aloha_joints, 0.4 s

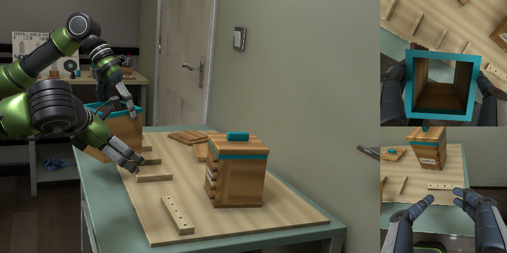R joints 23 -11 123 57 -88 54, 518 -250 973, 76 7 -64, 9 -100 0, 36, tips 0 -27 146, 12 26 147, -12 26 147. L joints -20 12 116 19 -89 132, 551 42 1010, 27 11 -96, 37 -93 0, 121, tips 0 68 146, 12 -70 147, -12 -70 146. Torso joints 661. Base. Camera 312 -1055 1296, 37 89 -28, 93 -37 6
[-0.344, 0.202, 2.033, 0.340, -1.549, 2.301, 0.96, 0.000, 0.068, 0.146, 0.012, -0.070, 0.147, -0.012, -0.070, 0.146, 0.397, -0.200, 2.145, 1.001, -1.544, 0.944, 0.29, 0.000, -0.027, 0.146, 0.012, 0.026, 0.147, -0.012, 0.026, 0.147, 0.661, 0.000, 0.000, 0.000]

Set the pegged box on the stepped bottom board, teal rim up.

[-0.350, 0.212, 2.017, 0.335, -1.548, 2.305, 0.84, 0.000, 0.038, 0.150, 0.012, -0.042, 0.152, -0.012, -0.042, 0.151, 0.404, -0.190, 2.129, 1.007, -1.548, 0.939, 0.29, 0.000, -0.027, 0.146, 0.012, 0.026, 0.147, -0.012, 0.026, 0.147, 0.661, 0.033, -0.029, -0.083]
